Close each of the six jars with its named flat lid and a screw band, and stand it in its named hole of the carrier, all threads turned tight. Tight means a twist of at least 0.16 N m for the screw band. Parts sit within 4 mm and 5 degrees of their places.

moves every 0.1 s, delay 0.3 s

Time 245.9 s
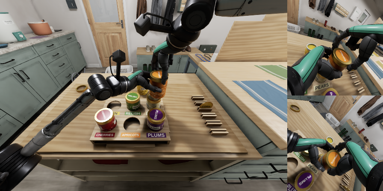C542 R513548332501600499476501597070t515504624i523590626m506589626r490540566l479539559e594496267 L513557331592540499499501400065t515490624i521410625m504410625r488412621l472397603e405580267 E500530

R500499499500501500500t500501500i500501500m500500499
Rt500507501i500499500m500498500r500500499
R500499499500502500500t501513500i500496500m500494499r500500497l501501498
R499499499500506500500t501515500i500493500m500492499
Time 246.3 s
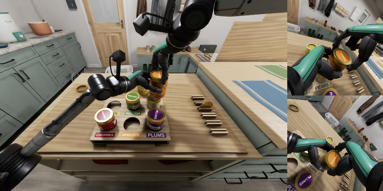C542 R513548332501600499478501598069t515503624i524587626m506587625r490540566l479539559e594496267 L513557331592540499499501400065t515490624i521410625m504410625r488412621l472397603e405580267 E500530

R499500500500510500500m500492499r500500497l501501497
R500499500500516500500t502514500i499493500m500491499r500500497e486488501
R500499500501521500500t504514500r500500497l500500498
R500499499501520500500t506514500r500500497l500500498
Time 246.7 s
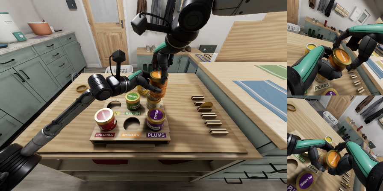C542 R513548332501600499484502599066t513506625i524587626m506587625r490540563l479540557e593495267 L513557331592540499498501400065t515490624i521410625m504410625r488412621l472397603e405580267 E500530

R500500499500515500500t508514500r500500497l500500498
R500499500500509499500t510515500l500501498
hold
Rt512515500m499492499r500501498l500501498
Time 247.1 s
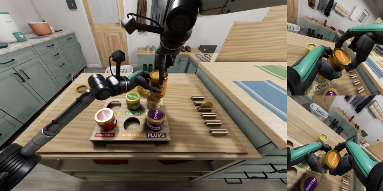C542 R513548332500600499509501600065t510506624i525586626m507586625r490540560l479540555e588491268 L513557331592540498498501400065t513490624i521410625m504410625r488411622l472397603e405580267 E500530

hold
R500499499500502500500t511518499i497492499l500501498
R499499499500507500500t508519499i498490500r499501499 Lt505469495i499518499
R499499499500512500500t508519499m499493499
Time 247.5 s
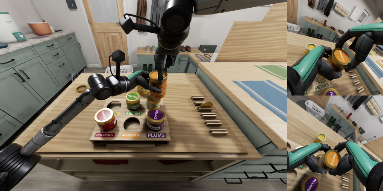C542 R513548332501600499514501599065t513505625i525587626m506584625r490540558l478541552e586490269 L512557331592540498498501400065t513490624i521410625m504409625r488412622l472397603e405580267 E500530

R499499499500515500500r499502499
R499500499500514500500
R499499499500510500500m500495499
R499499500
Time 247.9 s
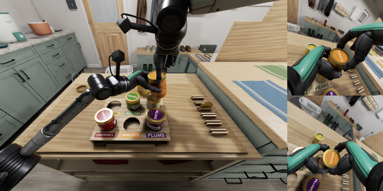C542 R513548332501600499524501597063t514507625i524586626m506583625r490541556l478542551e584489269 L512557331592540498498501400065t514490624i520410625m504410625r488412622l472397603e405580267 E500530

hold
Rt509517499i498489499
Rt507513500i499492500m500498500
Rt502504500i500497500m500499500
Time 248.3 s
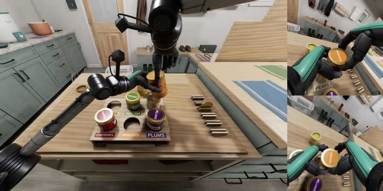C542 R513548332502600499534500594061t514508625i524586626m505580624r490542556l478542551e580488270 L512557332592540498498501400065t515489624i520409625m504409625r488413622l472397603e405580267 E500530

R499500499500501501500t500499500i500501500m500501500
R499500499500502501500t500499500i500502500m500502500e497497498
Rt501499500i500503500m500503500
Rt502498500i500503500m500503500
Rt502495500i500506500m500508500r500499501l500499501
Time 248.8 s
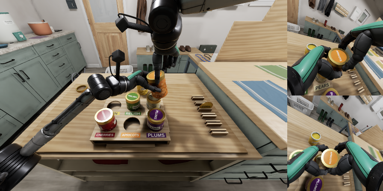C542 R513548332501600499535500594063t512506624i523587626m505581624r490542556l478542551e580488270 L512557332592540499498501400065t515490624i520410625m504410625r488413622l472397603e405580267 E500530

Rt503488500i500511500m501517500r501497503
Rt502487500i500512500m501518501r500498506l501498505
Rt501492500i500507500m501511501r500499504l501499503
Rr500500503l500499503
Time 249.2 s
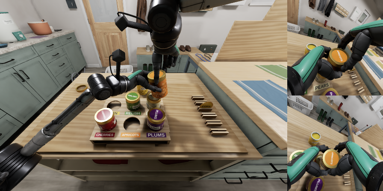C542 R513548332501600499536501593073t514502624i523592626m505587625r490542557l478541551e580487269 L513557331592540499499501400065t515490624i520410625m504410625r488413621l472397603e405580267 E500530

Rt500504500i500495500m500495500r500500505l500499505
R498499500t500505500i500497500m500496500
R495499500501501500500i500497500m500496500
R494498500501501501500t500505500i500497500m500495500
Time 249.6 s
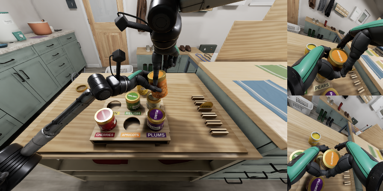C542 R513548332501600499536501593095t515492624i524602626m506601626r490540562l478540555e580487269 L513557331592540499499501400065t515490624i520410625m504410625r488413621l472397603e405580267 E500530

R494498500501501501500t500505500i500496500
Rt500505500m500495500 Lt502469495i501518500r500504500
R499500499500502500500t500505500i500497500m500495500
Rt500505500i500497500m500495500
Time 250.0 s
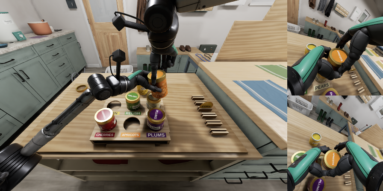C542 R511548332500600500537500593083t515498624i523596626m506595625r490540566l478539559e578486270 L513557331592540499499501400065t515490624i520410625m504410625r488413621l472397603e405580267 E500530

Rt500505500i500497500m500495500
R500499500500501500500t500505500i500497500m500495500
Rt500499500i500497500m500500499
R502499500i500497500
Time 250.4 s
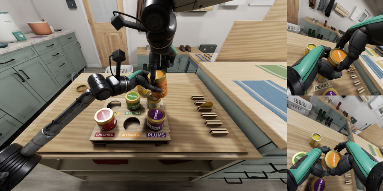C542 R511548332500600500539500592072t515504624i523592626m506589625r490540566l478539560e577486270 L513557331592540499499501400065t515490625i521410625m504410625r488414621l472397603e405580267 E500530

R503499499i500497500m500501500
R504499499i500497499
R504499499i500497500
R503499500i500496500
